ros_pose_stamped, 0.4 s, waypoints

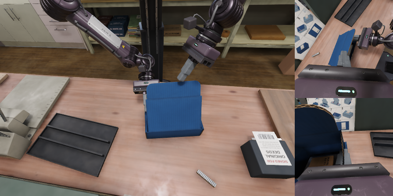R 557 -110 899, 91 -10 -41, -12 -99 -3, 2. L 545 17 1049, 25 -52 -81, -97 -17 -18, 0. Base. Camera 869 -117 1390, -60 2 -80, 12 99 -7
right_pose: {position: {x: 0.5566, y: -0.1104, z: 0.8988}, orientation: {x: 0.837, y: -0.059, z: 0.544, w: 0.021}}
right_gripper: {position: 0.0022}
left_pose: {position: {x: 0.5449, y: 0.0172, z: 1.0489}, orientation: {x: 0.711, y: -0.634, z: 0.280, w: 0.119}}
left_gripper: {position: 0.0000}
base: {forward: 0.0000, left: 0.0000, turn_left: 0.000}

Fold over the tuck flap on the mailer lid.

right_pose: {position: {x: 0.5569, y: -0.1104, z: 0.8986}, orientation: {x: 0.836, y: -0.060, z: 0.546, w: 0.020}}
right_gripper: {position: 0.0036}
left_pose: {position: {x: 0.5367, y: -0.0204, z: 1.0366}, orientation: {x: 0.634, y: -0.724, z: 0.238, w: 0.135}}
left_gripper: {position: 0.0002}
